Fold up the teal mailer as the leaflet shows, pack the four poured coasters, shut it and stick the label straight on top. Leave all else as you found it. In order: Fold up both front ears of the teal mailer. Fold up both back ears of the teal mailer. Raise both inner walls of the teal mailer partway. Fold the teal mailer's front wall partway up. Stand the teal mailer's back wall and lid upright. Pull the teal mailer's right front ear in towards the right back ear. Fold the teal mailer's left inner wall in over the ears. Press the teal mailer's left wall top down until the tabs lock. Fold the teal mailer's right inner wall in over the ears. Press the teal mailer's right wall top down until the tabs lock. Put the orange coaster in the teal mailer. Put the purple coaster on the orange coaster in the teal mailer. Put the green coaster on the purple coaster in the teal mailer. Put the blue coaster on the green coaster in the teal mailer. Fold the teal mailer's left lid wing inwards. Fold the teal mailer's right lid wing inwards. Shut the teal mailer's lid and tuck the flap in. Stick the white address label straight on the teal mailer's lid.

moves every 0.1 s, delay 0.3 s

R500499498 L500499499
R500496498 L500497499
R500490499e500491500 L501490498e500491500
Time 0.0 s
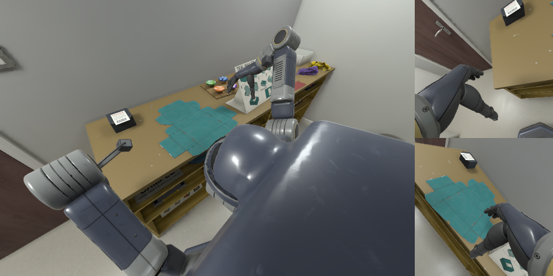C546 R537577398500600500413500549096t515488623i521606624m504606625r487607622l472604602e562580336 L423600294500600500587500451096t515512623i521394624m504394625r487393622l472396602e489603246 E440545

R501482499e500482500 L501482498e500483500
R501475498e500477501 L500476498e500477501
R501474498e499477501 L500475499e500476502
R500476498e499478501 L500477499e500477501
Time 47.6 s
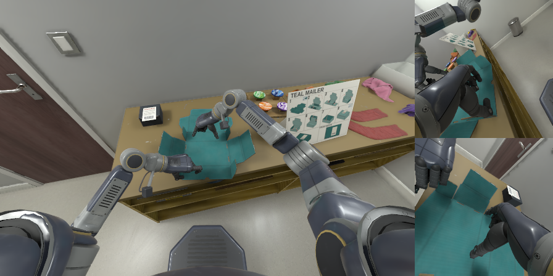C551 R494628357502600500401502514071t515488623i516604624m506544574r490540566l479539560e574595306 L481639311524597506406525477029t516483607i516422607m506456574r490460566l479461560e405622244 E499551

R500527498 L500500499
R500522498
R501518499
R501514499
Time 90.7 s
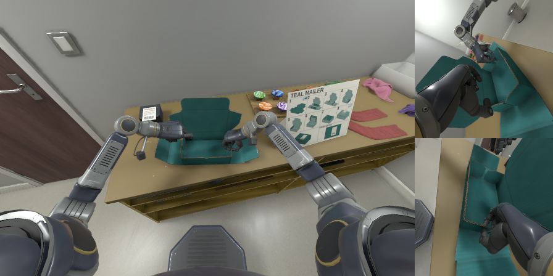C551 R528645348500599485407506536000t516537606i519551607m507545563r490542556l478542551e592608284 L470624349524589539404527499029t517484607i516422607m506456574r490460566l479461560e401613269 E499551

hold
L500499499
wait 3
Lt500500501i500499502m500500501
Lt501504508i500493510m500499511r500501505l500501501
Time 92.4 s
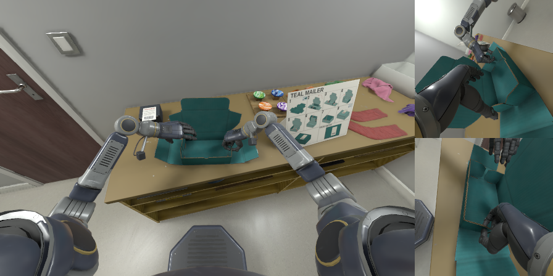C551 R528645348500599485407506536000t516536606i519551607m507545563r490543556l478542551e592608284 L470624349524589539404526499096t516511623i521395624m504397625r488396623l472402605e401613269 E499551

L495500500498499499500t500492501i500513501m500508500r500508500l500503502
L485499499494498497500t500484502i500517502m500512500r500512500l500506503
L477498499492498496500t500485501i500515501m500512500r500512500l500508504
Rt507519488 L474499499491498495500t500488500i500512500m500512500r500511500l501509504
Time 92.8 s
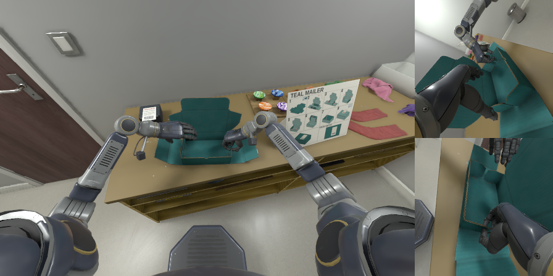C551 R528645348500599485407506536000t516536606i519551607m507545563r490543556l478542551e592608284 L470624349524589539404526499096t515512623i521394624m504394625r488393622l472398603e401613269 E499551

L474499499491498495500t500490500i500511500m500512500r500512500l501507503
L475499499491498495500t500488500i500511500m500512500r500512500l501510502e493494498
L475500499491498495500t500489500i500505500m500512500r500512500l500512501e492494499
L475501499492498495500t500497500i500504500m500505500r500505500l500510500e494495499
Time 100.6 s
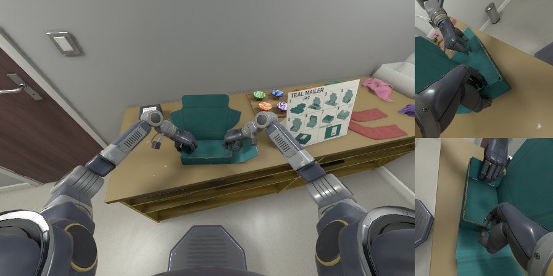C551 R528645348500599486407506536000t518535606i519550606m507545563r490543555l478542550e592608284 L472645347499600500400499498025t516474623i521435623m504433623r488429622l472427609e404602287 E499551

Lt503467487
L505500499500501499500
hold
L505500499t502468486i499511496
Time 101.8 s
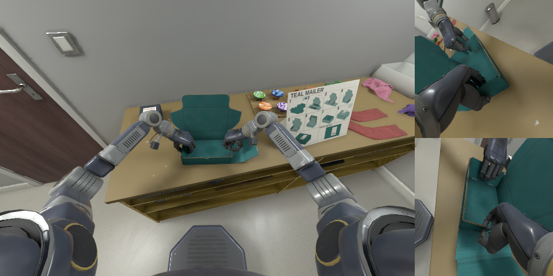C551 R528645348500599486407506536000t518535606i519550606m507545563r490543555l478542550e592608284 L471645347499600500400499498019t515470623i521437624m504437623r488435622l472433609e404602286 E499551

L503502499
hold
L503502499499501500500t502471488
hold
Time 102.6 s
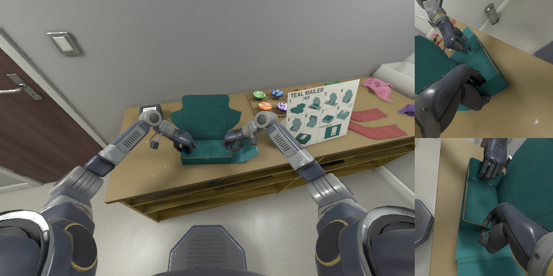C551 R528645348500599486407506536000t518535606i519550606m507545563r490543555l478542550e592608284 L470645347500600500400500499017t515469622i521437624m505436623r488435622l472433609e403602286 E499551

Lt501473489
L502503499
L501504499500501500500
hold
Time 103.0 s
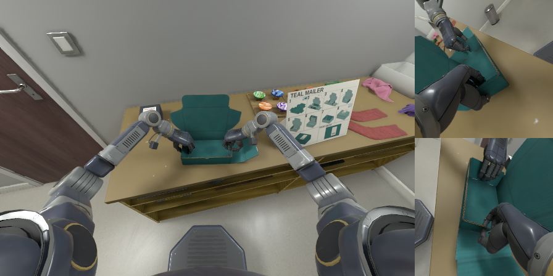C551 R528645348500599486407506536000t518536606i519550606m507545563r490543555l478542550e592608284 L470645347500600500400500499017t515468622i521436624m504436623r488435622l472433609e403602286 E499551

hold
L500504499
Lm500507497
hold
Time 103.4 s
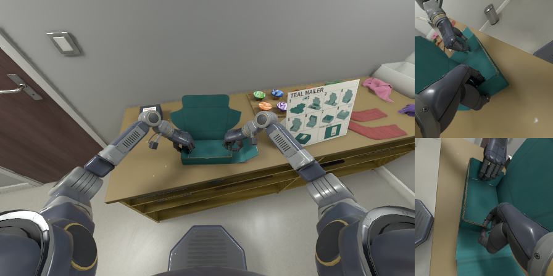C551 R528645348500599486407505536000t518536606i519550606m507545563r490543555l478542550e592608284 L470645347500600500400500500016t515468622i521436624m504436623r488435622l472433609e403602286 E499551

hold
Rt505511495i502492495
Rt499500500i500499500 Lt501476490
R499504498500499500500t500498500i500501500
Rt500497500i499503500
R500502498501500499500t501496500i500504500
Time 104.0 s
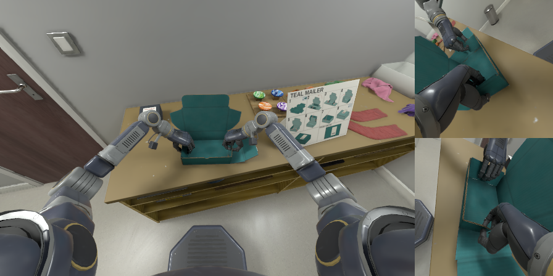C551 R528645348500599486407505536000t517535606i519550607m507545563r490543555l478542550e592608284 L470645347500600500400500500016t515467622i521436624m504436623r488435622l472433609e403602286 E499551

R500501498502500499500t500492500i498512500m500500502r500499502l500499502
R500497498503500500500t500495500i499511501m500499507r500496504l500498504
R500492498505500500500t500499500i499509501m500498507r500499506l501498508 Lm500508496
R500482498508500500500m500499508r500499504l501499504
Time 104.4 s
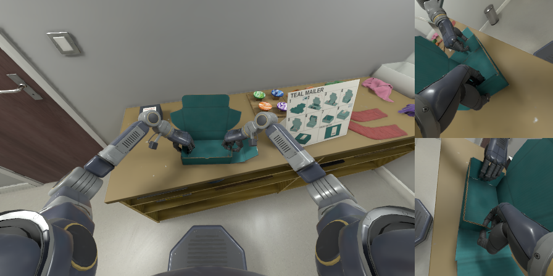C551 R528645348501599488407505536003t517532606i519554607m507545563r490543555l478542550e592608284 L470645347500600500400500500016t515467622i521436624m504436623r488435622l472433609e403602286 E499551

R501473499508500500500r500501505
R501468499505500501500m500500504l500500502
R500466499l500500502
R500463499r500500502e507481515
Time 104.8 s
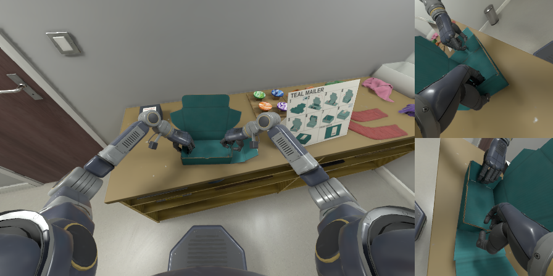C551 R528638348501600498407501536010t518529606i518564607m507543572r490541562l479540556e594609281 L470645347500600500400500500016t515467622i521436624m504436623r488435622l472433609e403602286 E499551

R500463500l500500502
R500477499
R500492499r500499501 Lt500477491
hold
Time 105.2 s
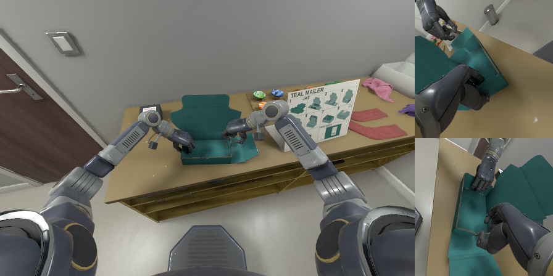C551 R528623348500600500407500536010t518529606i518564608m507543574r490541565l478540558e597602286 L470645347500600500400500500016t515467622i521436624m504436623r488435622l472433609e403602286 E499551

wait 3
Rt500499501i499501502m499500501
Rt501493509i499509511m499501512r500499505l501499501
Rt501482517i500525518m498511532r499502527l502495513 Lm501509495
Rt500469517i502535514m498540547r497527550l499510539
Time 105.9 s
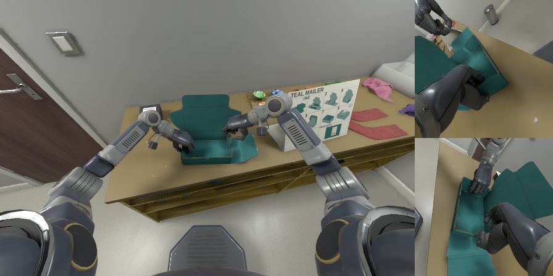C551 R528621348500600500407500536010t518529606i518564608m507543574r490540566l478540560e597601287 L470645347500600500400500500016t515467622i521436624m504436623r488435622l472433609e403602286 E499551

Rt499470509i504528505m498559538r496555550l494542547
Rt498477501m499552519r498564529l491562531
Rt497488498i502507499m500525503r500537508l494552507
Rt498493498m500510499r501517498l499526495
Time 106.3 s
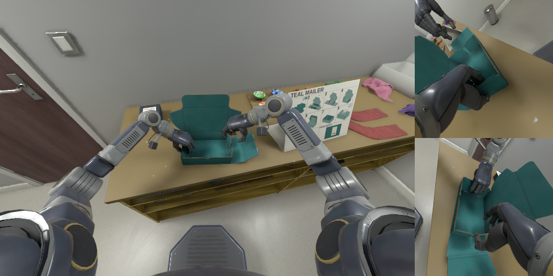C551 R528621348500600500407500536044t519512623i517589626m505553606r489541593l480535575e597601286 L470645347500600500400500500016t515467622i521436624m504436622r488435622l472433609e403602286 E499551

Rm500504500r500508498l501511495
Rl500507496
Rl499506497
Rr500501500
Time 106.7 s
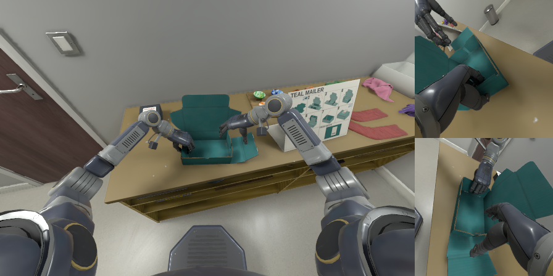C551 R528621348500600500407500536096t516489623i521605624m504603625r487600623l472596606e597601286 L470645347500600500400500500016t515467622i521436624m504436622r488435622l472433609e403602286 E499551

hold
hold
Lt499478492
hold
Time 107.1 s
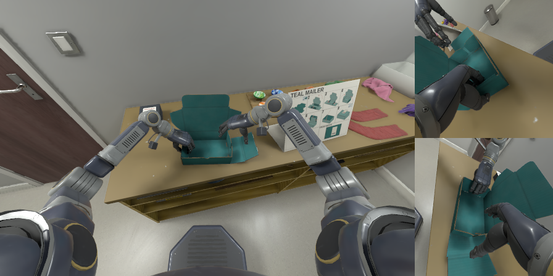C551 R528621348500600500407500536096t515488623i521606624m504606625r487607621l472603603e597601286 L470645347500600500400500500016t515467622i521436624m504436622r488435622l472433609e403602286 E499551

hold
Lt500474490i499517494m500513495r500504500l500504500
hold
hold
Li500516495r500506498
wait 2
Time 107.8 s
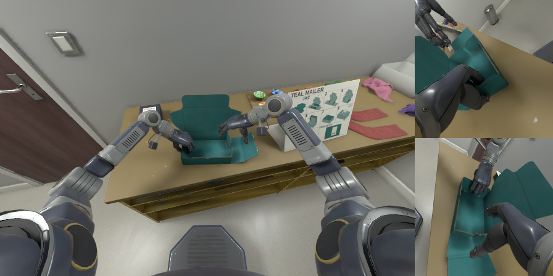C551 R528621348500600500407500536096t515488623i521606624m504606625r487607622l472604602e597601287 L470645347500600500400500500015t514467622i521437624m504438622r488437622l472436609e403602286 E499551

hold
hold
hold
hold
hold
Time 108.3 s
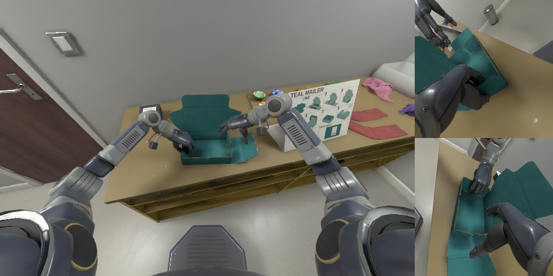C551 R528621348500600500407500536096t515488623i521606624m504606625r487607622l472604602e597601287 L470645347500600500400500500014t514468623i521438624m503439622r487439622l472437609e403602286 E499551

hold
hold
hold
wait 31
Lt501473490r501505498
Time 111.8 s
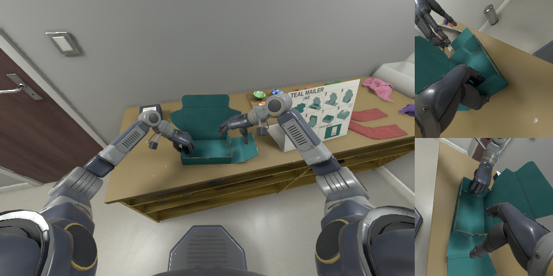C551 R528621348500600500407500536096t515488623i521606624m504606625r487607622l472604602e597601286 L470645347500600500400500500014t514467623i521438624m504439622r488440621l472437609e403602286 E499551

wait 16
R490500494501507500500
R481501488501515500500
R477501485501518500500
R477500485501518500500 L500503499
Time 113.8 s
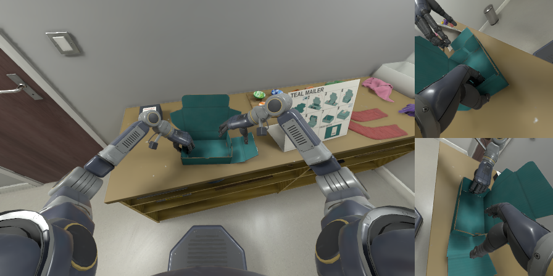C551 R528621348500600500407500536096t515488623i521606624m504606625r487607622l472604602e597601286 L470645347500600500400500500014t514467623i521439624m504439622r488440621l472437609e403602286 E499551

R477500485501518501500
R477501485501518501500
R477501485500518501500e487504506
R478500486500518500500
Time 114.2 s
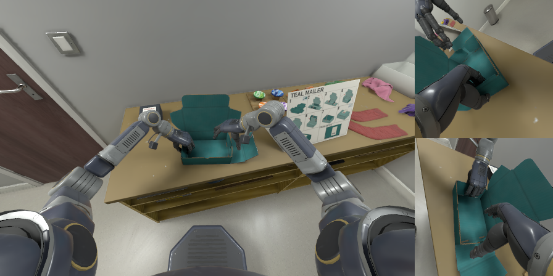C551 R519621342500600501418499558096t515488623i521606624m504606625r487607622l472604602e594605285 L470645347500600500400500500014t514467623i521439624m504439622r488440621l472437609e403602286 E499551

R478500486501518500500
R477501485501518501500
R477501485501518501500
R478501486501518500500
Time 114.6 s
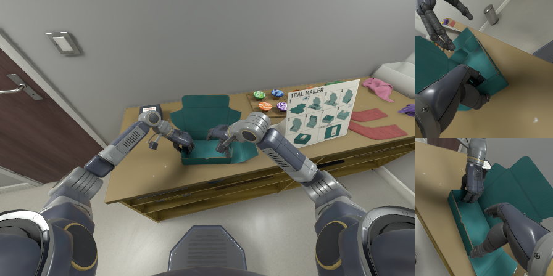C551 R509622336500600502437498578096t515488623i521606624m504606625r487607622l472604602e588608287 L470646347500600500400500500013t514467623i521439624m504439622r488440621l472437609e403602286 E499551

R478500486501518500500
R477500485500518501500e467498517
R476501485501518501500
R475501486501518501500
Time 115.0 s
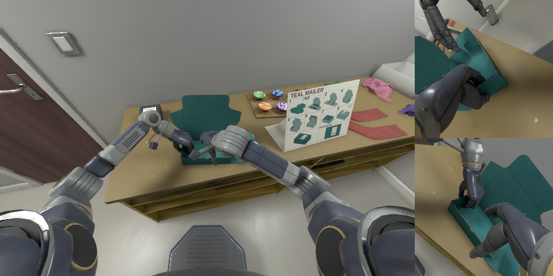C551 R499622330500600504460496592096t515488623i521606624m504606625r487607622l472604602e577610292 L470646347500600500400500500013t514467623i521439624m504439622r488440621l472437609e403602286 E499551

R468503488500515501500
R462506490500511500500
R459508494e460492507
R461510497e468492505
